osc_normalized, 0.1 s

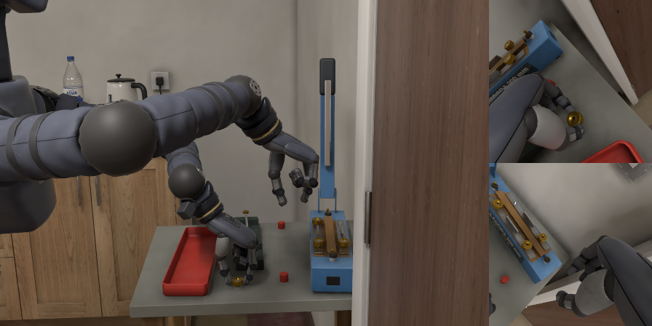R 596 -155 202, 0 1 -100, 98 20 0, 15, tips 15 26 124, 15 68 125, 7 43 74, -10 41 66, -21 39 60. L 495 -84 15, -3 0 -100, -97 24 3, 8, tips 17 -31 124, 15 -63 125, 6 -45 62, -10 -43 56, -22 -41 51. Base. Camera 374 -1163 525, 13 96 -24, 99 -14 -2

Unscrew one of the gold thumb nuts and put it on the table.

[0.000, 0.000, 0.000, 0.000, 0.000, 0.000, 0.69, 0.000, 0.000, 0.000, 0.000, 0.000, 0.000, 0.000, 0.000, 0.000, 0.000, 0.000, 0.000, 0.000, 0.000, 0.000, 0.000, 0.000, 0.000, 0.000, 0.000, 0.000, 1.00, -0.005, 0.040, 0.013, -0.006, -0.038, 0.013, 0.000, 0.000, 0.000, 0.000, 0.000, 0.000, 0.000, 0.000, 0.000, 0.000, 0.000, 0.000]
